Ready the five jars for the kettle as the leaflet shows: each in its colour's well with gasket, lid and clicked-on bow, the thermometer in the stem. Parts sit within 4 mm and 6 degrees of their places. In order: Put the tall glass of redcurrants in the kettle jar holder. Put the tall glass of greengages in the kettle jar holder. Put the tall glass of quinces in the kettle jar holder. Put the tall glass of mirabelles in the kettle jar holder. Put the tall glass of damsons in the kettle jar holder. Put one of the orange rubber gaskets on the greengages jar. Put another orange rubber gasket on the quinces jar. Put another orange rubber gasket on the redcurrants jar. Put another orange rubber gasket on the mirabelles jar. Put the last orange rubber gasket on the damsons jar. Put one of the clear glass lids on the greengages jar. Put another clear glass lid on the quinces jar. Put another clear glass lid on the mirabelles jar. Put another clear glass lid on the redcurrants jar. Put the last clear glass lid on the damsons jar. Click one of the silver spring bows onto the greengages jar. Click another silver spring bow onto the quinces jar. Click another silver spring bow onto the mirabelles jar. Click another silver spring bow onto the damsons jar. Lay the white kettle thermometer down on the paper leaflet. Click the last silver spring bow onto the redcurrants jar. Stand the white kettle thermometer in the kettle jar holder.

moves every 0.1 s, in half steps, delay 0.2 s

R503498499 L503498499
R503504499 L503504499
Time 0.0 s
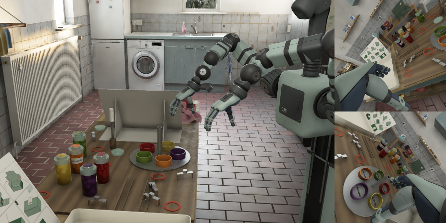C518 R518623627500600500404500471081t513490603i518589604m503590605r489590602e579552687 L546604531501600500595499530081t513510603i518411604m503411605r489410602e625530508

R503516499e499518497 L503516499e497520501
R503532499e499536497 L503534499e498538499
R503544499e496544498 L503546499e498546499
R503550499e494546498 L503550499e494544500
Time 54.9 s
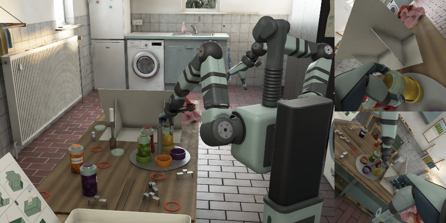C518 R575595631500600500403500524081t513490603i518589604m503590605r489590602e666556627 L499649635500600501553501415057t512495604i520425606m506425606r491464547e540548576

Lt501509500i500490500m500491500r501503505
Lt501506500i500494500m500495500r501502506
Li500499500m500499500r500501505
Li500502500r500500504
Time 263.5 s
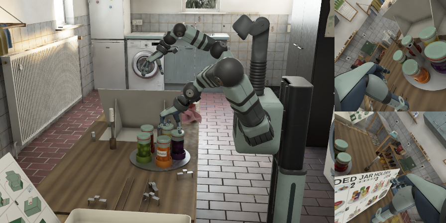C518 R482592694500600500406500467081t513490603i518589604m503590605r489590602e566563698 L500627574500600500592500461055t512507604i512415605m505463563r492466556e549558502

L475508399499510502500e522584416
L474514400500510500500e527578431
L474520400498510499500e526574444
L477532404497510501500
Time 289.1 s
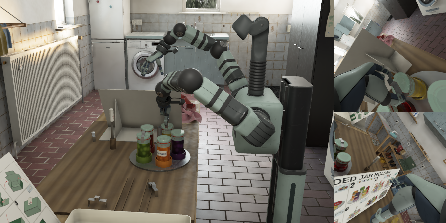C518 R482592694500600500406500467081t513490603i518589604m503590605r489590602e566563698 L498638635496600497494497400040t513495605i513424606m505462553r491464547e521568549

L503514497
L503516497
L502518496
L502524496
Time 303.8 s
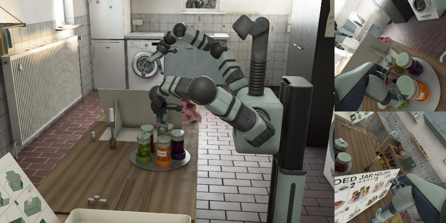C518 R482592694500600500406500467081t513490603i518589604m503590605r489590602e566563698 L496632597499600500492500400040t513497605i512425605m505462553r492464547e528568514

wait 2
L503506499499502497500
L505512498500504496500
L505518498500504496500
L505520498499504497500
L503516499
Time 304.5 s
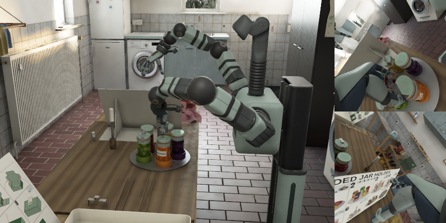C518 R482592694500600500406500467081t513490603i518589604m503590605r489590602e566563698 L496634597501600499490500401040t512497605i512425605m505462553r492464547e527569515

L503510499
L503506497
hold
hold
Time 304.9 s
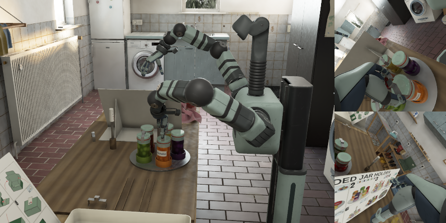C518 R482592694500600500406500467081t513490603i518589604m503590605r489590602e566563698 L496638597502600499488499401040t512497605i512425605m505462553r492464547e526570515

hold
L501502498
L503504499
L503510499
L503514499
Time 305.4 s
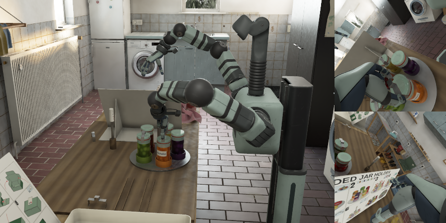C518 R482592694500600500406500467081t513490603i518589604m503590605r489590602e566563698 L496638597502600499489499401040t512497605i512425605m505462553r492464547e526570515

L501516498
L501516498
L503516499
L503516499
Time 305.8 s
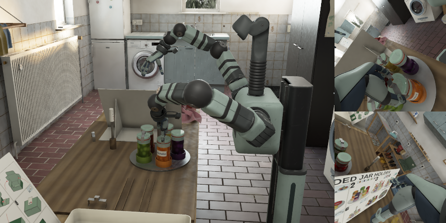C518 R482592694500600500406500467081t513490603i518589604m503590605r489590602e566563698 L496642597502600499488499401040t512497605i512425605m505462553r492464547e525571515

L503518497
L503524497
L502526496
L502526494
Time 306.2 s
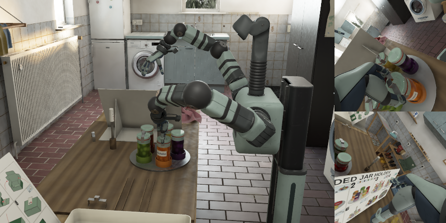C518 R482592693500600500406500467081t513490603i518589604m503590605r489590602e566563698 L496643597501600500488500401041t512497605i511426605m505462553r492464547e524572515

L502526494
hold
hold
hold
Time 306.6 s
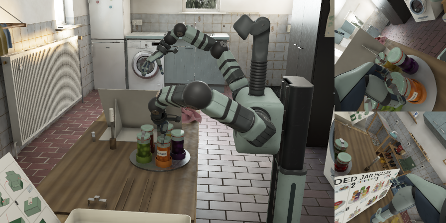C518 R482592694500600500406500467081t513490603i518589604m503590605r489590602e566563698 L496644597501600500488500401041t512498604i511426605m505462553r492464547e524572515

L502512494
L502504494
L502496494
L504488495
L503486497
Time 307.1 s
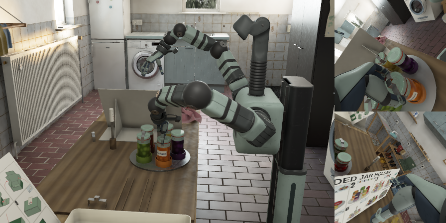C518 R482593694500600500406500467081t513490603i518589604m503590605r489590602e566563698 L496643597502600499488499401041t512498604i512426605m505462553r492464547e524572515

L503486497
L503488497
L503492499
hold
